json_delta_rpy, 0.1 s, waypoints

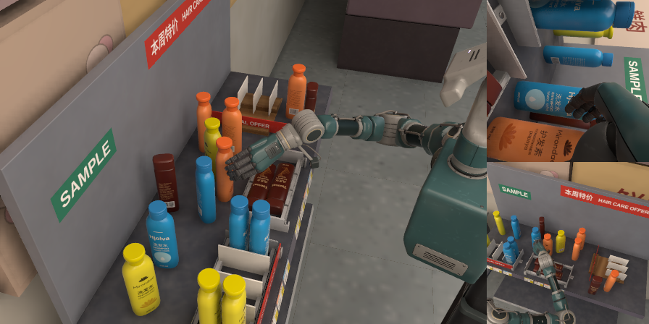R 583 11 133, 78 14 -61, -10 99 10, 69, tips 15 6 125, 20 89 126, 4 90 125, -12 90 122, -28 92 108. Base. Camera 66 802 975, 41 -64 -65, -84 -55 1

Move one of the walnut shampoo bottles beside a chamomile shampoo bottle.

{"arm": {"position": {"x": -25.2, "y": 8.7, "z": 0.0}, "rotation": {"roll": 8.3, "pitch": 13.6, "yaw": -16.5}, "grip": 0.73, "thumb": {"thumb_x": 0.1, "thumb_y": -1.7, "thumb_z": -0.1}, "index": {"index_x": -0.2, "index_y": 0.6, "index_z": 0.0}, "middle": {"middle_x": 0.0, "middle_y": -0.8, "middle_z": -0.3}, "ring": {"ring_x": 0.0, "ring_y": -0.2, "ring_z": 0.0}, "little": {"little_x": 0.0, "little_y": -0.1, "little_z": 0.3}}}
